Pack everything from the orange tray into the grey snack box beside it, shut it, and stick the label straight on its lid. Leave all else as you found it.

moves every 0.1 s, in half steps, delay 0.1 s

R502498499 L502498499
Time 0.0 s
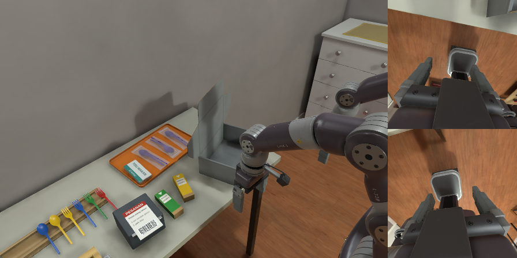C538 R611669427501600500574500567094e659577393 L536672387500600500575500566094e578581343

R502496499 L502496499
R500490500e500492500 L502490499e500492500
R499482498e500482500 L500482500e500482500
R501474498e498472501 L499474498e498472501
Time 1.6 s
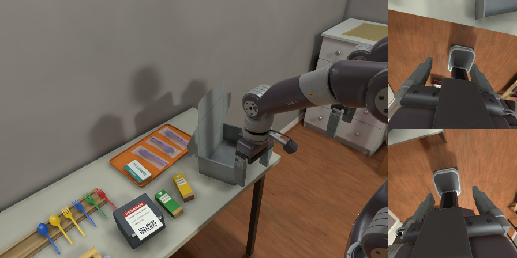C538 R610638427501600500574500567094e660548392 L535641387500600500575500566094e578552342

R502456499e500458500 L502456499e500458500
R502458499e500458500 L501456498e500458500
R502456499e500456500 L501456498e500456500
R502458499e500458500 L502458499e500460500
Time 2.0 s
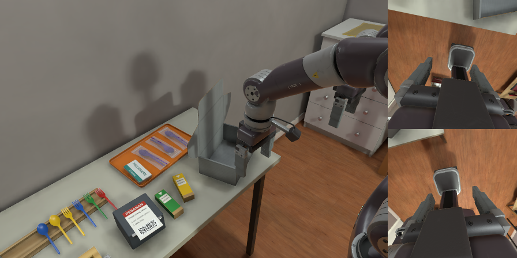C538 R611629427501600500574500567094e660539392 L536632387500600500575500566094e578543342

R502456499e500456500 L500454500e500458500
R501454498e500456500 L502454499e500456500
R499452498e500456500 L502454499e500454500
R500456500e500456500 L502456499e500456500
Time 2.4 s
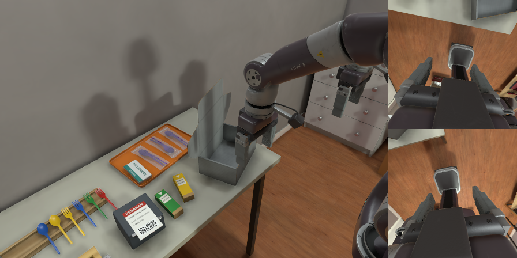C538 R610619427501600500574500567094e660529392 L536623387500600500575500566094e578534342

R502458499e500458500 L501456498e500458500
R502458499e500458500 L501456498e500458500
R501456498e500458500 L502456499e500458500
R501454498e500456500 L502456499e500458500
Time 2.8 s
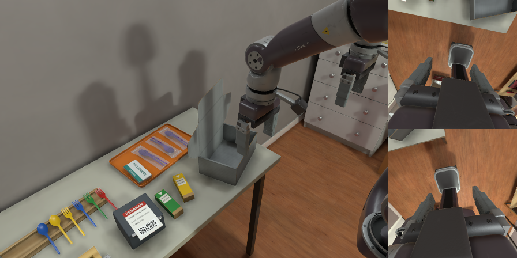C538 R610611427501600500574500567094e660520392 L536614387500600500575500566094e578525342

R502456499e500458500 L500456500e500458500
R502458499e500460500 L501458498e500460500
R502458499e500460500 L501458498e500460500
R502460499e500462500 L502458499e500460500
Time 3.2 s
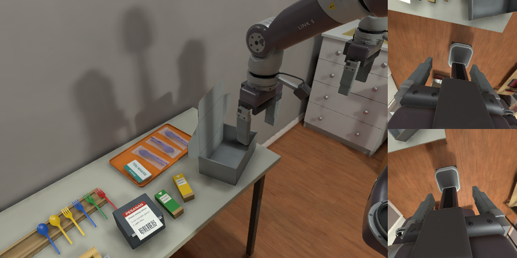C538 R610603427501600500574500567094e660513392 L536606387500600500575500566094e578518342

R502464499e500464500 L502464499e498462501
R501472498e498466501 L502472499e497466503
R501478498e497472503 L502480499e497474503
Re496482501 L501488498e498484501
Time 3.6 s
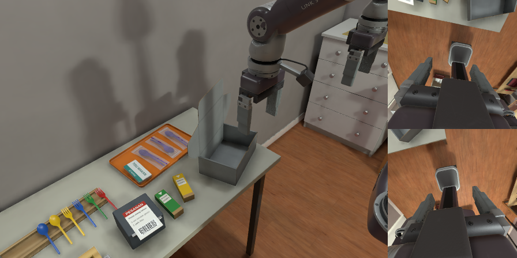C538 R610596427501600499574500567094e659504393 L536599387500600500575500566094e578508343

Le500494500
hold
hold
B502502497
B509506489
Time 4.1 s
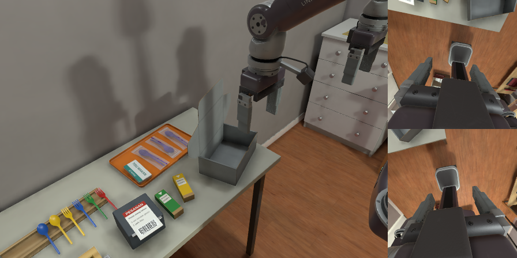C538 R611595427501600499574500567094e659503393 L535599387500600500575500566094e578508343

B520512477
R492498502 B530518465
B539524454
B547528445
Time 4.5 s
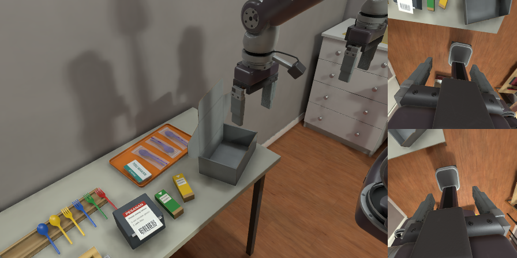C538 R607595432500600500579500561094e650503395 L530598398499600500580501560094e565508353

B553530438
B556532435
L503498503 B558533433
B557532433
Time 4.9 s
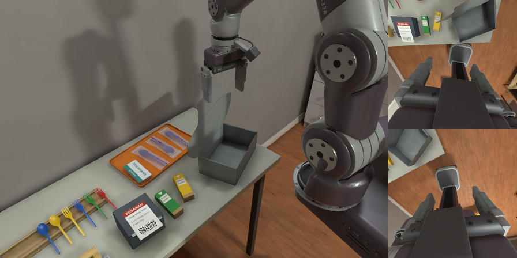C538 R598595446501600499589500545094e634503401 L515598427500600500590500544094e542508377

B554530437
B549528443
B542525451
B533520460
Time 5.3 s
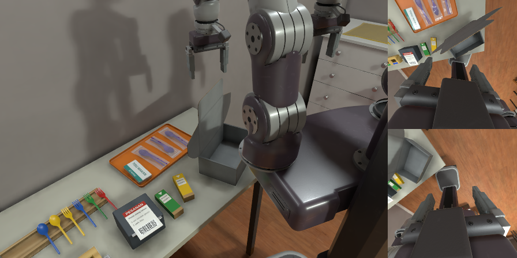C538 R593595460501600499595499530094e624503408 L508599454500600500596500529094e529508397

B524514472
B513508484
hold
hold
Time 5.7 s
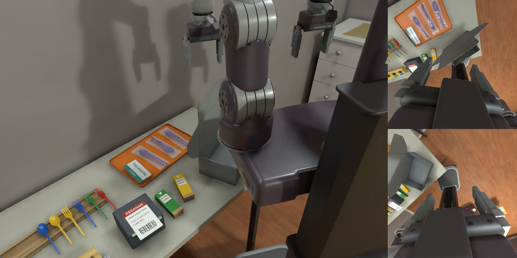C538 R591595468501600499598500521094e618503413 L507599470500600500598500520094e522507410

hold
hold
hold
R499500502
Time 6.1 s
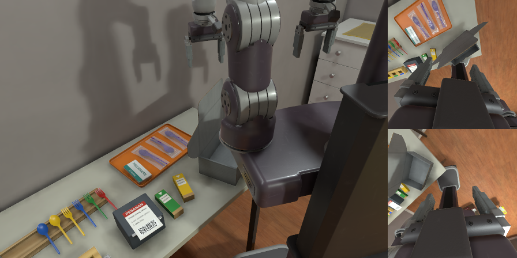C538 R592595466500600499598500521094e618503413 L507598469500600500598500520094e522508410

hold
hold
hold
hold
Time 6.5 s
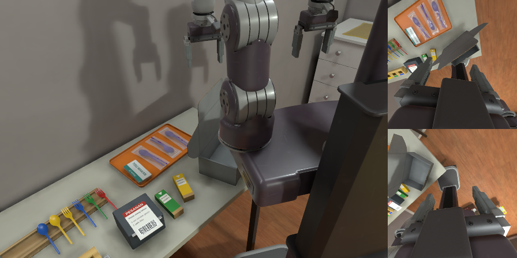C538 R592595467501600499598500521094e617503413 L507598469500600500598500520094e522508410

L489524505500494500500
L476554516500488500500
L463578522500482500500
L458590526500480500500
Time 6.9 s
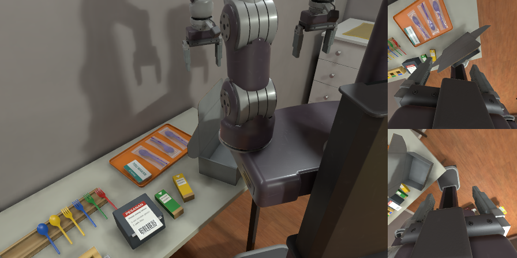C538 R592595467501600499598500521094e618503413 L504606472500600500597500526094e519511418

L456596526500478500500
L456596526502478501500
L456598526502478501500
L458598526502478501489
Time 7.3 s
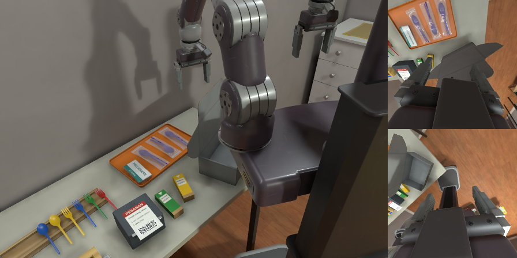C538 R592595467501600499598500521094e618503413 L494627478500600500591500541094e510523432

L459600523501476502500
L461600522501476502490
L463600522502478501500
L463600522502478501493
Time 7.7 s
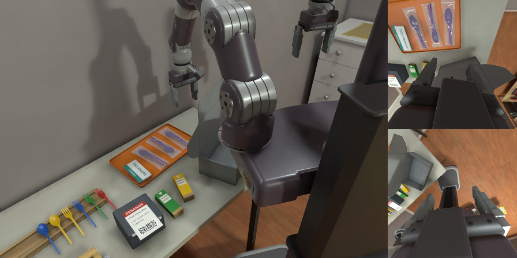C538 R592595467501600499598500521094e618503413 L486646483500600499584500554073e504535442

L463600522502478501500
L463598522502482501500
L465580521502486501500
L470556518
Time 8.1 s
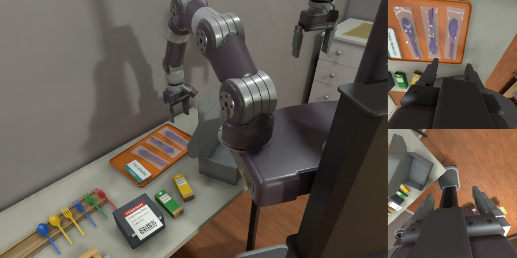C538 R592595467501600499598500521094e618503413 L478670488501600499574500567066e495558451

L485528511
L496508501
hold
hold
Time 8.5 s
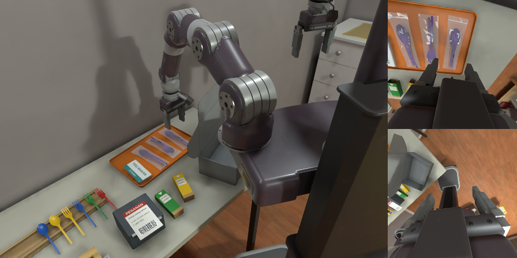C538 R592595467501600499598500521094e618503413 L474675490500600500573500568066e493562452

L500498500500498500500
hold
L499514502500500500497
L494540506
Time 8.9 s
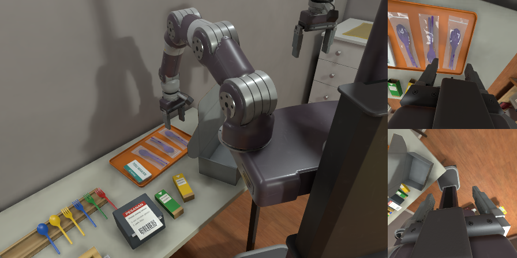C538 R592595467501600499598500521094e618503413 L474675490500600500573500569066e493562452

L488560510
L488566510
L492560509
L497552503
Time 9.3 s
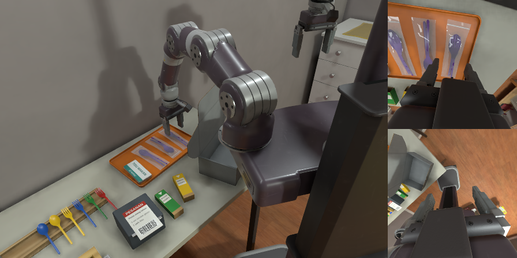C538 R592595467501600499598500521094e618503413 L472688492501600499573500569063e491577455

L500534500501500502497
L501514498
hold
hold
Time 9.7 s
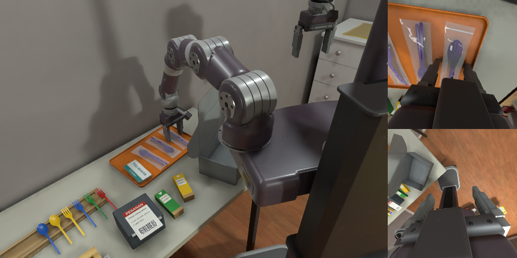C538 R592595467501600499598500521094e618503413 L472695493500600499573500568060e491582455

L502498499502500499497
hold
L502498499500500500497
hold
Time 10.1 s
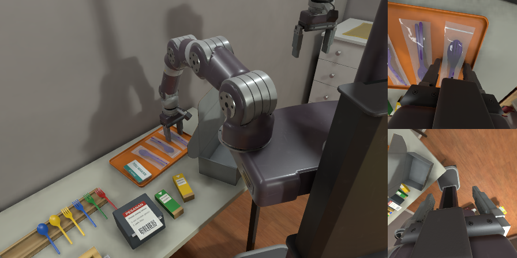C538 R592595467501600499598500521094e618503413 L472695493500600500573500569054e491582455

L501496498500500500497
hold
L501498498500500500497
hold
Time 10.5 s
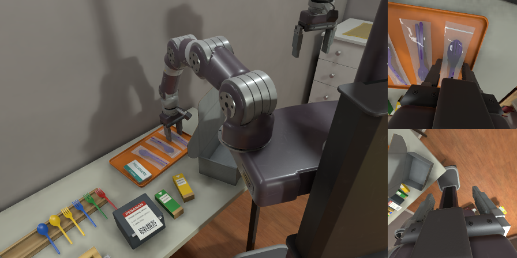C538 R592595467501600499598500521094e618503413 L472694493500600500573500569048e491582455

L502498499500500500497
hold
L500498500501500502497
hold
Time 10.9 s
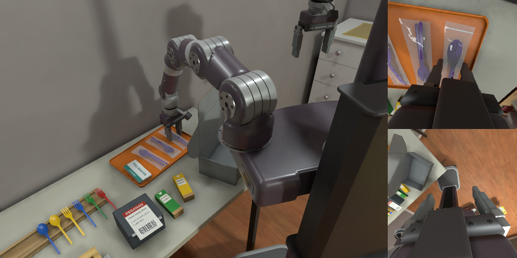C538 R592595467501600499598500521094e618503413 L472694493500600500573500569043e491582455

L501498498500500500497
hold
L501500498500500500497
hold
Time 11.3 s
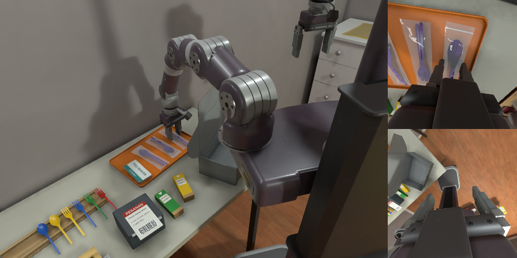C538 R592595467501600499598500521094e618503413 L472694493500600500573500569037e491581455

L501502498500500500497
hold
L501502498500500500497
hold
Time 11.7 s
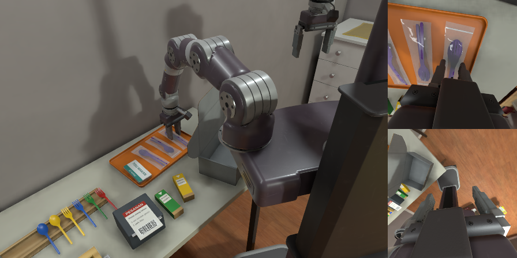C538 R592595467501600499598500521094e618503413 L472694493500600500573500568032e491581455

L501504498499500498497
hold
L501504498500500500497
hold
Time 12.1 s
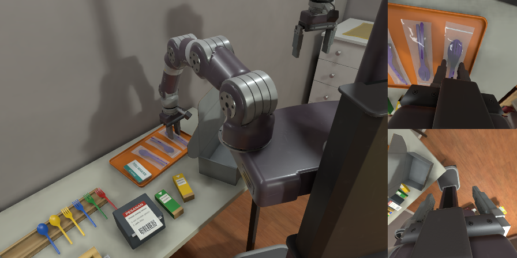C538 R592595467501600499598500521094e617503413 L472693493500600500573500568028e491581455

L501506498500500500497
hold
L503506497499500498497
hold
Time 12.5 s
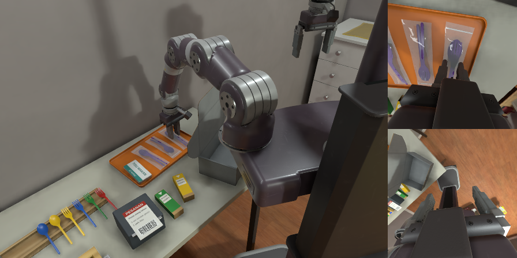C538 R592595467501600499598500521094e617503413 L472693493500600501573500569023e491581455

L501508498500500500497
hold
L503506497500500500497
hold
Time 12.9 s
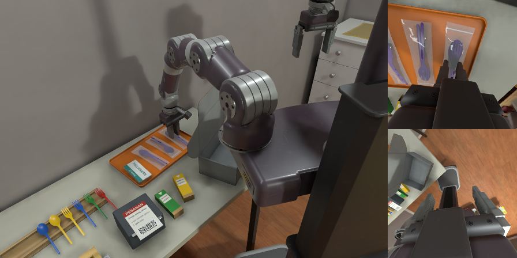C538 R592595467501600499598500521094e617503413 L472693493500600500573500569018e491581455

L503508497500500500497
hold
L503508497500500500497
hold
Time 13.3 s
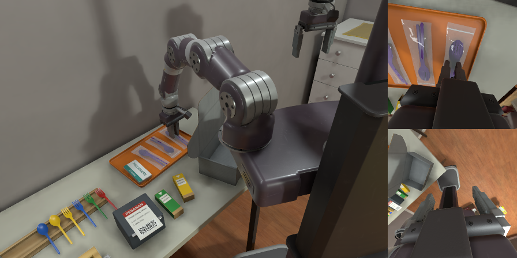C538 R592595467501600499598500521094e617503413 L472693493500600500573500569012e491581455

L501508496500500500497
hold
L503508495500500500497
hold
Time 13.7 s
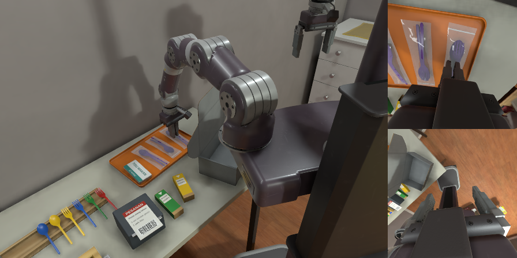C538 R592595467501600499598500521094e617503413 L472693493500600500573500569002e491581455

L503508495500500500497
hold
hold
hold
L503496495
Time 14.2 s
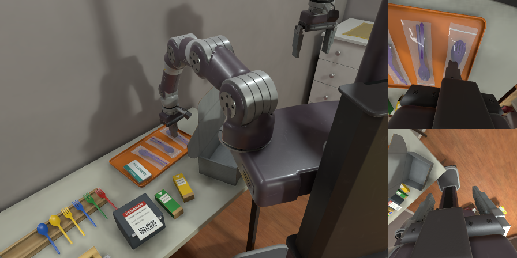C538 R592595467501600499598500521094e617503413 L472693493500600501573499569000e491581455

L503482495498500501534
L502468501
L507462502500500500540
L511462501500500500534
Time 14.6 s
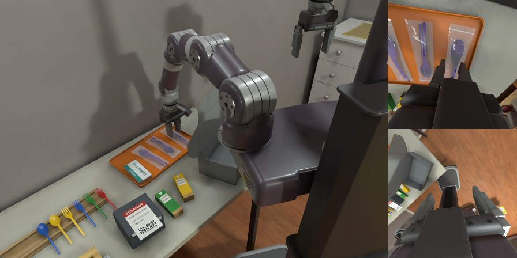C538 R592595467501600499598500521094e618503413 L472688493500600500573500569059e492576455

L509466501
L505480503
hold
hold
